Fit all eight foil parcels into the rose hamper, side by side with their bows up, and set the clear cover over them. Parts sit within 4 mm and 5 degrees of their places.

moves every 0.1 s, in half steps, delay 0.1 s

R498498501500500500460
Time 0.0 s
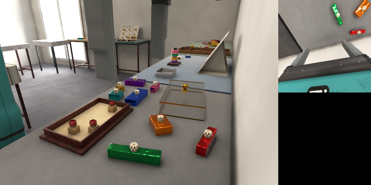C522 R497512305500600500551500586110

R500500508500496500460
R503506518500490500460
R508516539500482500460
R512528561500476500500
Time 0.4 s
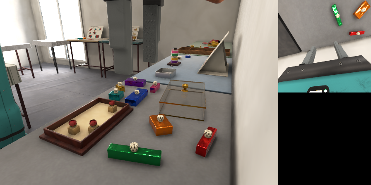C522 R498513307500600500548500588050

R519538584500472500500
R525548601500472500500
R528556611499472498500
R529560615499472498500
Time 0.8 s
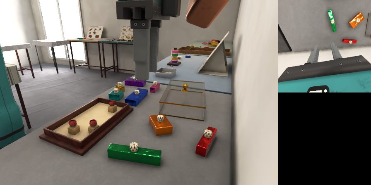C522 R502521323499600500532501595038

R528560613501472498500
R528562611502472499500
R527564609502470499500
R527566609502470499500
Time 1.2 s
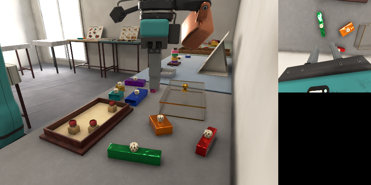C522 R507533343500600499514501599038

R527570607502472499500
R525576603502472499500
R523580595502472499500
R521580583501470498500
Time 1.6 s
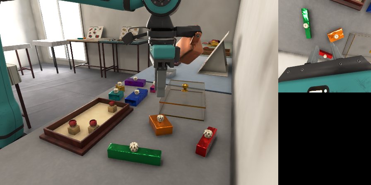C522 R512548365499600499493500600038

R516578566501474498500
R511574549502478499500
R507566529502486499500
R503554516
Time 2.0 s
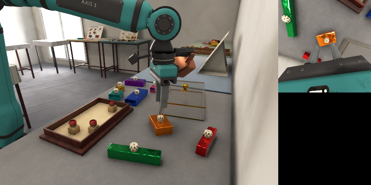C522 R515561375500600500479500598038

R499540504
R498526501
R498514499
hold
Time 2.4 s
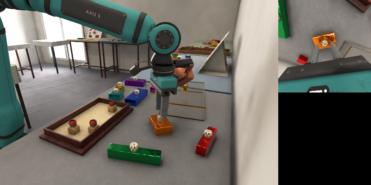C522 R515569376500600500478500597038

hold
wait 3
R496494499
hold
hold
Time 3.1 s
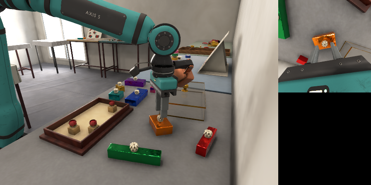C522 R515569376500600500478500597038

hold
R498500501
R496512501
R496524501
R496528499
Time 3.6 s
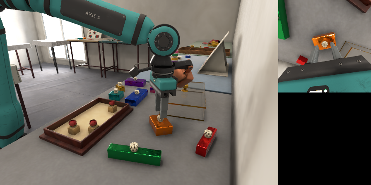C522 R515570376500600500478500597038

R496526499
hold
R498506501
hold
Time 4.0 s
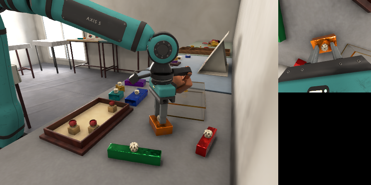C522 R515575376500600500478500597038

hold
hold
R498496499500500500462
hold
hold
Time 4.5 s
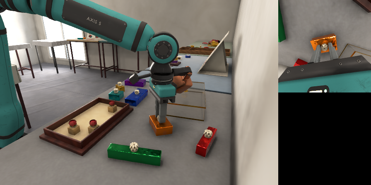C522 R515575376500600500478500597021

hold
R498496501
R498488501
R498474501
R492452502500492500500
R485432507500484500500
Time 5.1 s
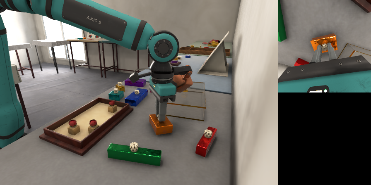C522 R515572376500600500478500597021

R471418515500474500500
R456414526502466499500
R433426540502462501500
R415442551502462501500
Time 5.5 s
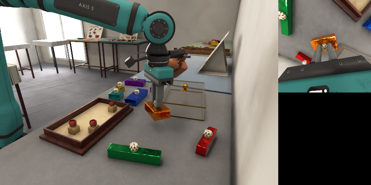C522 R509558379500600500461500592021

R403462559501462502500
R398476563501462502500
R395488566502462501500
R395494566502462501500
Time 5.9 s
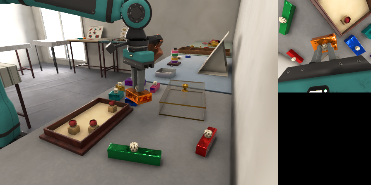C522 R494552389499600500442499581021

R394500564502462501500
R398502563502462501500
R405506558503462503500
R415508551501464504500
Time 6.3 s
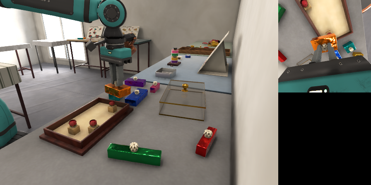C522 R475551400499600501424499565021

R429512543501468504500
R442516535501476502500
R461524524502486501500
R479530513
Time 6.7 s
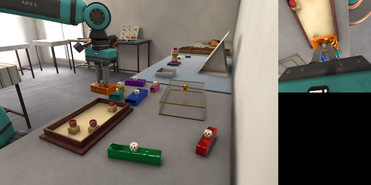C522 R460554409497600501412497547021

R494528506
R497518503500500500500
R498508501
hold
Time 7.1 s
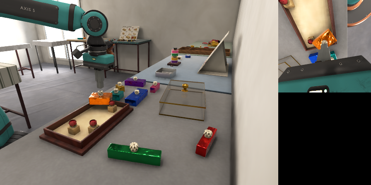C522 R459559410497600502411496545000

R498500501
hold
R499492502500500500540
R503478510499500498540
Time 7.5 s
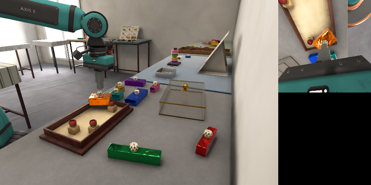C522 R459559410497600502411496545000

R507464517499500496540
R509454522499500496540
R510448524
R510452524498500499500
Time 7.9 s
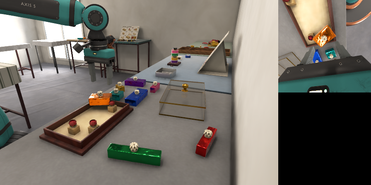C522 R460553413498600501411498545070

R508460520
R505470515499500498500
R503478510
R499488504499500498500
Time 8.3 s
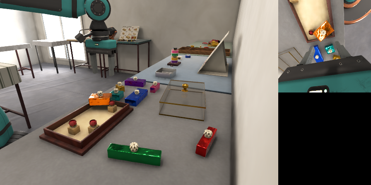C522 R462546417499600500411499545070

R499496502
hold
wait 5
R498500501
hold
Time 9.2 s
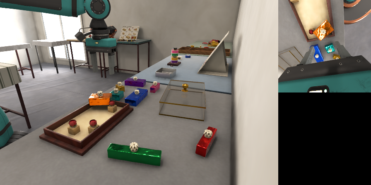C522 R462545417500600500411500545070

hold
hold
R494502495501484498468
R490508486503468495500
R482516476502458493500
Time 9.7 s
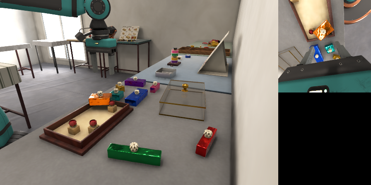C522 R462546417500600500410500543068

R479524471502458493500
R479530471503458495500
R482532474503462495500
R486528483501468496500
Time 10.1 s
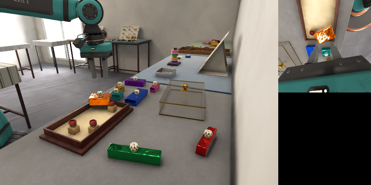C522 R459551411504600503401503514038

R491522490501476498500
R495518497502486499500
R498514501500494500500
R501508502499498498500
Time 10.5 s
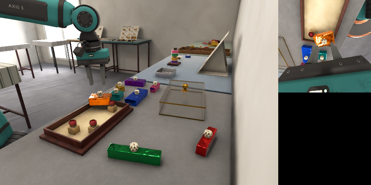C522 R457555410505600505400505501038

hold
hold
hold
R499504502495500504500
R501510502490500507500
